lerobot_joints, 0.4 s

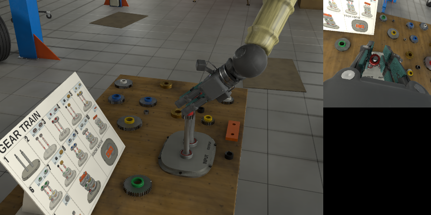R joints 149 2 32 112 -91 -49 -60, 776 -50 202, 65 -31 -70, -44 -90 -1, 28. Torso joints 511. Base. Camera 885 859 688, -3 -88 -48, -100 3 1
{"j1.pos": 148.5, "j2.pos": 2.4, "j3.pos": 31.7, "j4.pos": 112.5, "j5.pos": -90.5, "j6.pos": -49.0, "j7.pos": -60.2, "grip.pos": 25, "t1.pos": 510.8, "forward.pos": 0.0, "left.pos": 0.0, "turn_left.pos": 0.0}

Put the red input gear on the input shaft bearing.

{"j1.pos": 146.2, "j2.pos": 1.0, "j3.pos": 30.5, "j4.pos": 113.3, "j5.pos": -94.2, "j6.pos": -48.0, "j7.pos": -55.5, "grip.pos": 15, "t1.pos": 510.2, "forward.pos": 0.0, "left.pos": 0.0, "turn_left.pos": 0.0}
